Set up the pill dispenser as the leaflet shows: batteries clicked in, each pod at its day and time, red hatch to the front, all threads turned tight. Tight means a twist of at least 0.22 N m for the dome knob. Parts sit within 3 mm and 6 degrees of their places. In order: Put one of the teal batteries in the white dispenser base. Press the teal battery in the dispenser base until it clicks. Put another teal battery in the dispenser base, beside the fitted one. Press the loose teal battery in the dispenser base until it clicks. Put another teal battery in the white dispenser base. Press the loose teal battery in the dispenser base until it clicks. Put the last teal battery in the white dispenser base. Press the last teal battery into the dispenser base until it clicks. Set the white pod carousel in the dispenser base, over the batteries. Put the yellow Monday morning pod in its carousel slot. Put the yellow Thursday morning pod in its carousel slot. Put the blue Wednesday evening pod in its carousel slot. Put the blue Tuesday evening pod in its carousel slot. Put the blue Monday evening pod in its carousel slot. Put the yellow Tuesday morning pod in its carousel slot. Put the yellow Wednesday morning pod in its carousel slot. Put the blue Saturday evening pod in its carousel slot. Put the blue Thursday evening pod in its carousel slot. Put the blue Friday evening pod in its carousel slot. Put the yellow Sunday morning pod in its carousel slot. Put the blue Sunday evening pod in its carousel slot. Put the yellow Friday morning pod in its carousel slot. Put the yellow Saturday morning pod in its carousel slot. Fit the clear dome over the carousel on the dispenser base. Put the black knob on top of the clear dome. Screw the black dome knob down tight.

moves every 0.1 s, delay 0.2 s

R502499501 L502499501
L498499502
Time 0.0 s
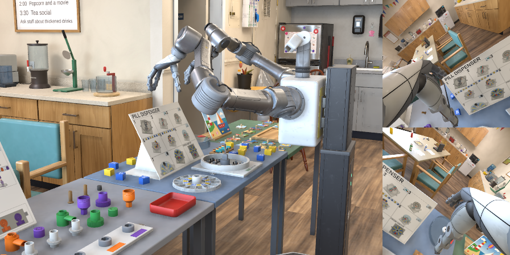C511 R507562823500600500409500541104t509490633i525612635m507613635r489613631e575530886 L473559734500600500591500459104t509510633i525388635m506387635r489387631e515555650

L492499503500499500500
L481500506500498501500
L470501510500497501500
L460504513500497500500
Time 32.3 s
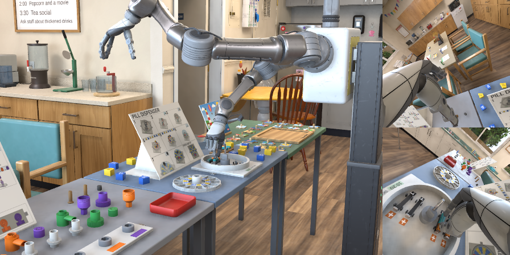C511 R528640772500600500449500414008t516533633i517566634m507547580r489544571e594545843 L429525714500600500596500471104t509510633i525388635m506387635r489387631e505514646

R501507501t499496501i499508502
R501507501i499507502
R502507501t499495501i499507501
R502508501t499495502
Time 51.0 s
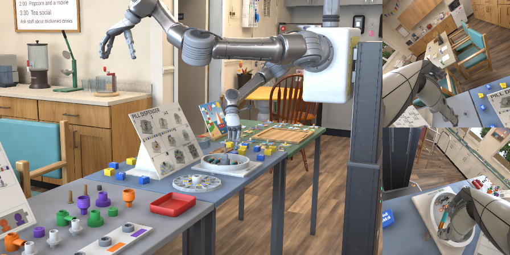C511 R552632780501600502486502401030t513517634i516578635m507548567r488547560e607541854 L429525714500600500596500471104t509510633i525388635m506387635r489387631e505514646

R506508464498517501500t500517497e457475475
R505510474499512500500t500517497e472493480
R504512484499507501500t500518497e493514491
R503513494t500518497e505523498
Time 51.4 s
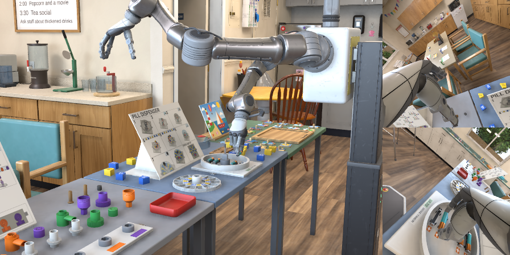C511 R553634761501600501455501411030t513517634i516578635m507548567r488547560e591532845 L428525714500600500596500471104t509510633i525388635m506387635r489387631e505514646

R503508499t500517497e504513500
R502502499500500500500t500517497e500504499
Rt500517497
Rt500517497
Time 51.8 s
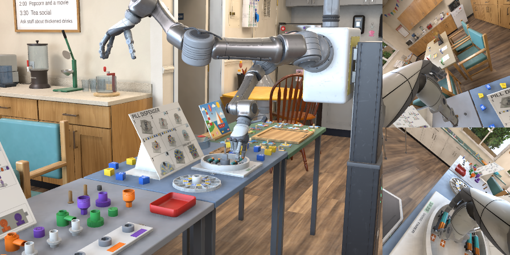C511 R554639759500600500451500413030t513517634i516578635m507548567r488547560e593538845 L429525715500600500596500471104t509510633i525388635m506387635r489387631e505514646

Rt500517497
Rt500517497
R503499500t500518497
Rt500518497
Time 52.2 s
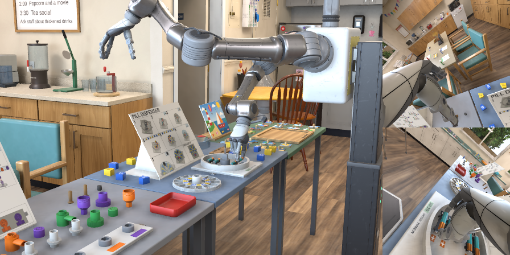C511 R554639758500600500451500413030t513517634i516578635m507548567r488547560e593538844 L429525714500600500596500471104t509510633i525388635m506387635r489387631e505514646

Rt500517497
Rt500517497
Rt500517497
R502500499t500517497e502505500
R502502499t500517497e505509501
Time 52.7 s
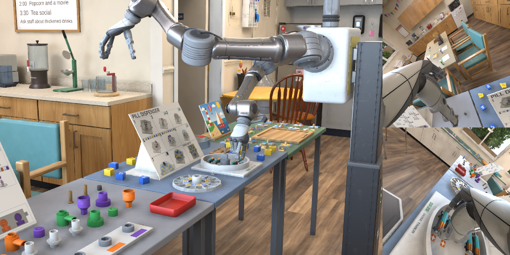C511 R554639758500600500451500413030t513517634i516578635m507548567r488547560e593538845 L429525714500600500596500471104t509510633i525388635m506387635r489387631e505514646

R502504500500501501500t500517497e506512501
R502506500t500517497e506512501
R503506499t500517497e506513500
R502503499t500517497e505509500
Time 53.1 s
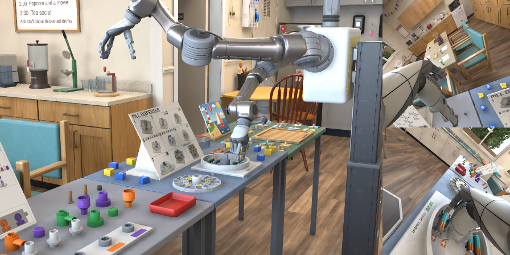C511 R554640758500600500451500413030t513517634i516578635m507548567r488547560e595542845 L429525714500600500596500471104t509510633i525388635m506387635r489387631e505514646

Rt500517497e502504500
R501500500t500517497
Rt500517497
Rt500517497
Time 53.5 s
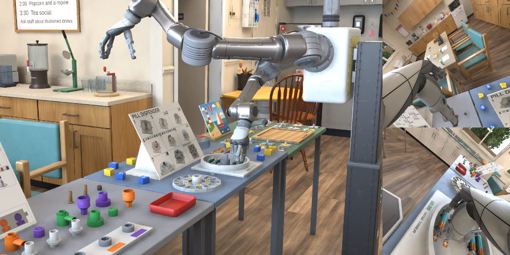C511 R554642758500600500451500413030t513517634i516578635m507548567r488547560e597546845 L429525714500600500596500471104t509510633i525388635m506387635r489387631e505514646

Rt500512499i502488498
R502499500500500499500t500504500i501496500e502504500
R502499500499501499500t500499500i500501500e505507501
R502498500e506506502
R502497500500500500500t500499500i500501500e505506501
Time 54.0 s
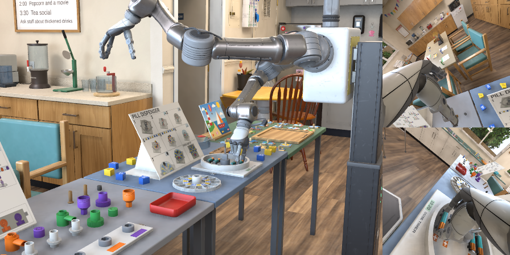C511 R554642758500600500451500413031t513517634i517578636m507548567r488547560e597546846 L429525714500600500596500471104t509510633i525388635m506387635r489387631e505514646

R502495500e506505502
R502492500t500497500i500503500e506503503
R502491500i500507500m500499504r500498504e506503503
R502492500t500498500m500498507r500499505e505504502
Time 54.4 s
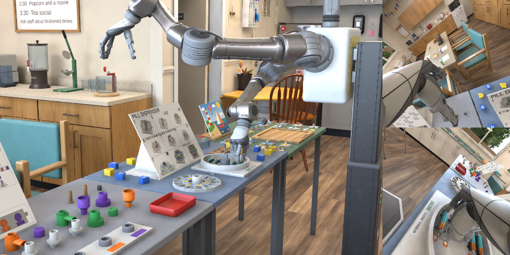C511 R554641758501600500450500413033t513515634i516580636m507548567r488547560e600549846 L429525714500600500596500471104t509510633i525388635m506387635r489387631e505514646

R502495499t500501500m500498508r501499506
Rt500502500i500501500m500500507r501499506
Rm500501506
Rr500498504
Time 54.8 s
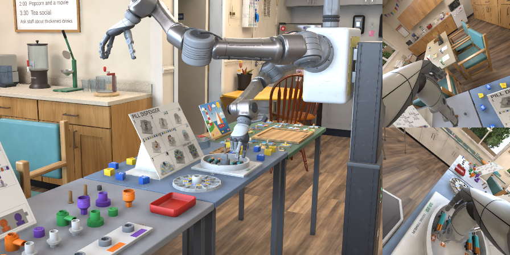C511 R554638758501600500450500413037t512513634i516587636m507546575r489546566e602550848 L429525714500600500596500471104t509510633i525388635m506387635r489387631e505514646

Rt500501500i500498500r500499503
R501499500500500501500t501504500i500495500
R501500500t501508501i500491500
R501500500500499501500t502510501i500489500
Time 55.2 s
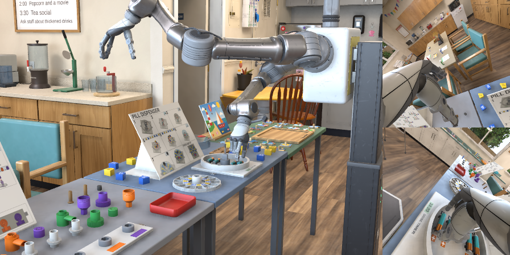C511 R554638758501600500450500413036t513515634i516586636m507547580r489544571e602550848 L429525714500600500596500471104t509510633i525388635m506387635r489387631e505514646

Rt502509500i500494500
Rt501508500i500494500
R502500500t501504500i500496500
Rt501503500
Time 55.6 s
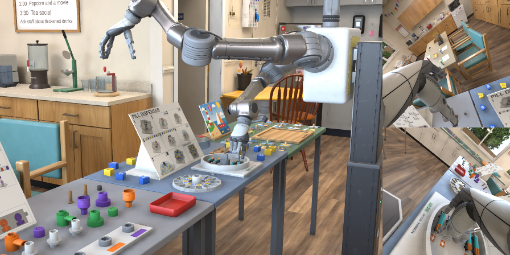C511 R554638758500600500451500413021t514524635i516576636m507547580r489544571e603550848 L429525714500600500596500471104t509510633i525388635m506387635r489387631e505514646

R501501500t501507498i501490498m499500499r500500499
R501502500t500501500i500499500m499500501r500499500
R502503500r500499500
R502504500m500500501r500500501
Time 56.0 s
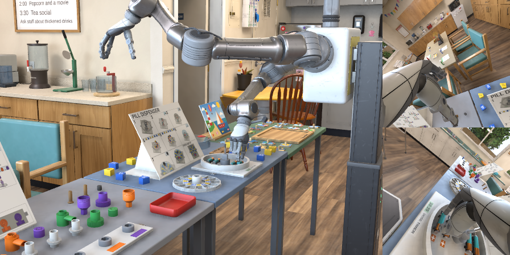C511 R554639758500600500451500413011t515532634i517571636m507547579r489544571e602550847 L429525714500600500596500471104t509510633i525388635m506387635r489387631e505514646

R502505500t500499500
R502505500r500501500
R502505500i499500499
R502506500
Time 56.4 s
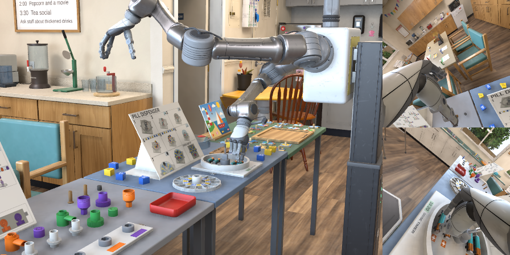C511 R554640758499600500451499413014t515530634i517572636m507547580r489543572e603551847 L429525714500600500596500471104t509510633i525388635m506387635r489387631e505514646

R502506500
R502507500
R501499500t500505499i500496499m500500499r500500499
Rt501511498i502490498m500500497r500500497
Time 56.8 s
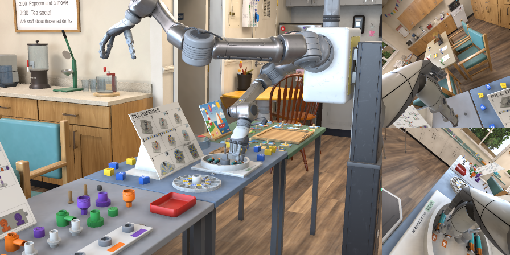C511 R554641758499600500451500413014t515529634i516572635m507547580r489544571e603552847 L429525714500600500596500471104t509510633i525388635m506387635r489387631e505514646

R502500500t501514496i502486496m500500496
Rt500505499i501493499r500500497
Rt499498500i501496499m500500497r500500497
Rt498497501i500500501m500500497
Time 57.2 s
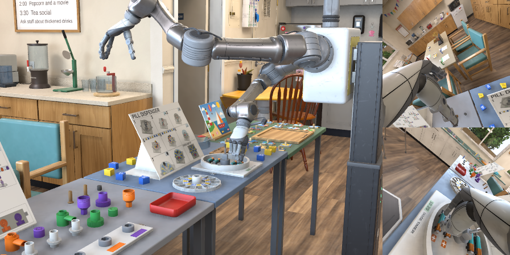C511 R553641758500600500451500413001t517540631i517568634m507548577r489544569e603552847 L428525714500600500596500471104t509510633i525388635m506387635r489387631e505514646

R502498500t498490502i499508502m500499504r500500504
R501493500m500499504
R501486500m500499504
R503475502500498500500m500501502r500500501
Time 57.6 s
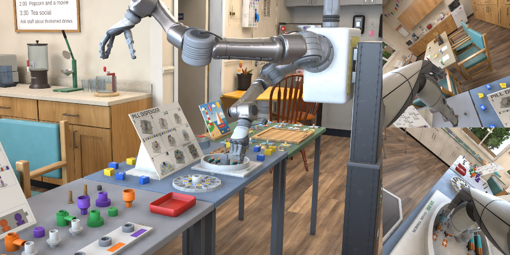C511 R554641759500600500451500413007t516534633i517567635m507547577r489544569e603551847 L429525714500600500596500471104t509510633i525388635m506387635r489387631e505514646

R506466507500494500500e501474511
R515458521500484499500e513468519
R524454535500474499500e530473525
R530454546500466500500
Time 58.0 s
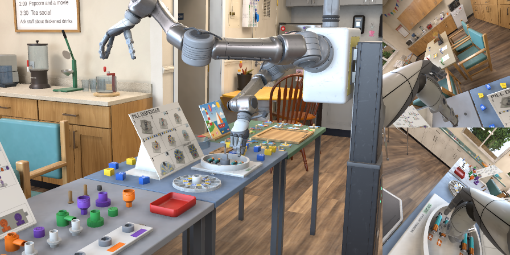C511 R555631760499600500454500411014t515530634i517572635m507547580r489544571e604545850 L429525714500600500596500471104t509510633i525388635m506387635r489387631e505514646

R533456551499461499500
R534462553499460499500
R534469553500459499500
R534481553500459498500
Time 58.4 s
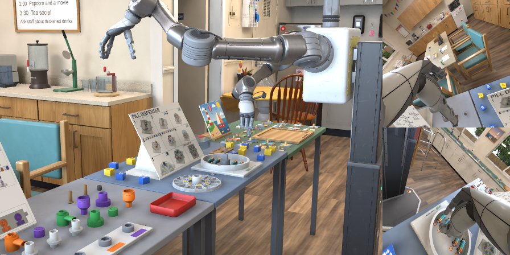C511 R566612778499600501499501400014t515529634i517572635m507547580r489544571e619534861 L429525714500600500596500471104t509510633i525388635m506387635r489387631e505514646

R534491553501459498500
R534497553501459498500
R534499553501460498500
R532504551501462498500
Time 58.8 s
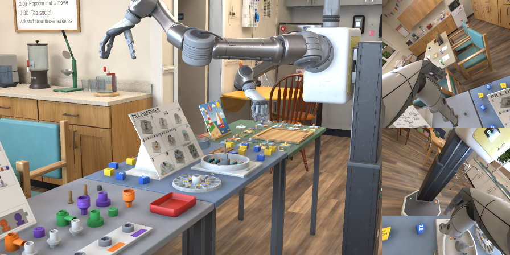C511 R582603803498600499561500421014t515529634i517572635m507547580r489544571e631525866 L429525714500600500596500471104t509510633i525388635m506387635r489387631e505514646

R530507545502465499500
R522508532502474499500
R513507518502485499500
R506505508501494499500
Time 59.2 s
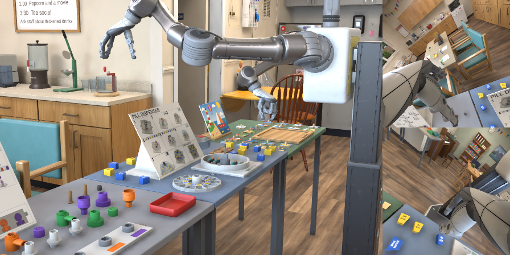C511 R594605821499600499591500458014t515529634i517572635m507547580r489544571e636521867 L429525715500600500596500471104t509510633i525388635m506387635r489387631e505514646

R502502502501498499500
R501500500
hold
hold
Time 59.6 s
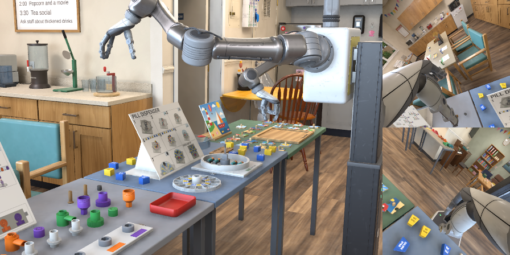C511 R597607826500600499596500471014t515529634i517572635m507547580r489544571e637521867 L429525715500600500596500471104t509510633i525388635m506387635r489387631e505514646

hold
hold
R500500500
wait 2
R501500499
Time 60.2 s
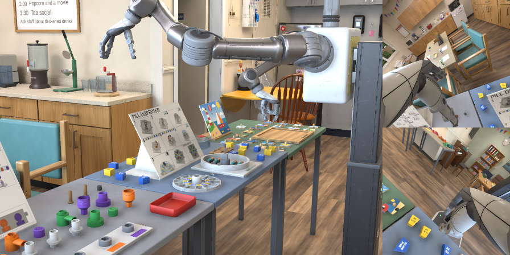C511 R597607826500600500596500471014t515529634i517572635m507547580r489544571e637521867 L429525715500600500596500471104t509510633i525388635m506387635r489387631e505514646

hold
L501498499
L498495498500499503500
L493487495501497508500
L486477492501495514500e502493494
Re496498499 L482466489501494520500e503487491
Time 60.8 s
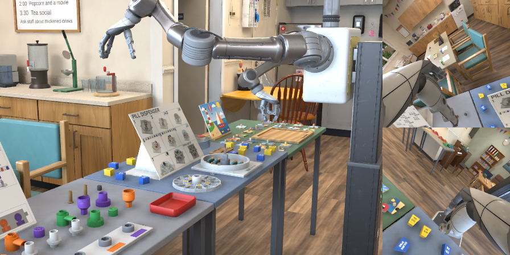C511 R597607826500600500596500471014t515529634i517572635m507547580r489544571e637521867 L428524714497600500596503472104t509510633i525388635m506387635r489387631e505514645

L481454487502494525500e504487488
L482445488502495530500e505487486
L485443494502499534500e507489482
L492454508501507535500e507492482
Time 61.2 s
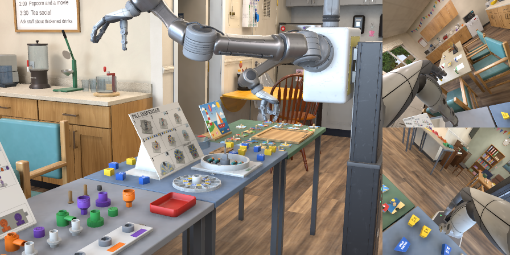C511 R597607826500600500596500471014t515529634i517572635m507547580r489544571e636520867 L419510711472596501594528479104t509510633i525388635m506387635r489387631e506510641

L502478525498515531500e507500482
L513502539496523526500e507503482
L526523547493529521500e508505480
L541543548490534515500e509505479
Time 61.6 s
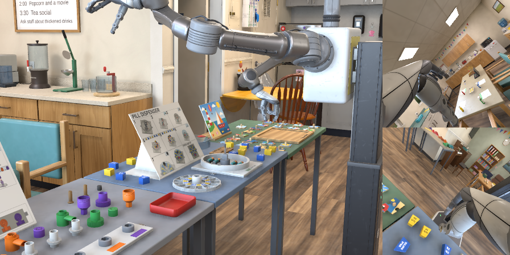C511 R597607826500600500596500471014t515529634i517572635m507547580r489544571e636521867 L414491714431572506569568473104t509510633i525388635m506387635r489387631e509505633

L555563545486538508500e509503481
L567582535483540501500e510504480
L577598521479539494500e510504481
L584607503476537487500e510504482
